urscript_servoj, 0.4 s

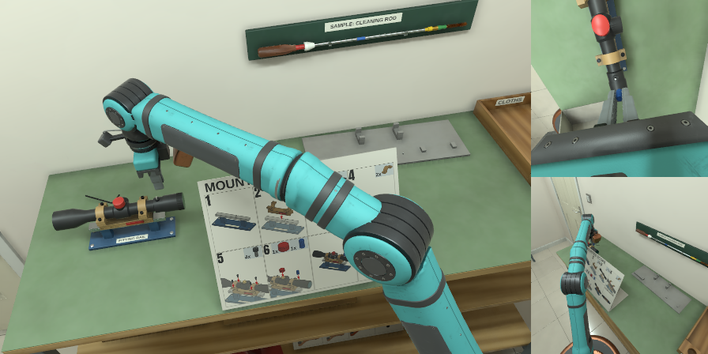R joints -49 25 61 -1 94 140, 607 636 1021, 1 0 -100, 100 0 1, 11. Base. Camera -147 447 1757, 69 -6 -72, -15 -99 -7
servoj([-0.8639, 0.4327, 1.0582, -0.0110, 1.6422, 2.4348])
rq_move(230)
set_base([0.000, 0.000, 0.0000])

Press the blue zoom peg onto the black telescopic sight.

servoj([-0.8793, 0.4563, 1.0194, -0.0004, 1.6575, 2.4513])
rq_move(254)
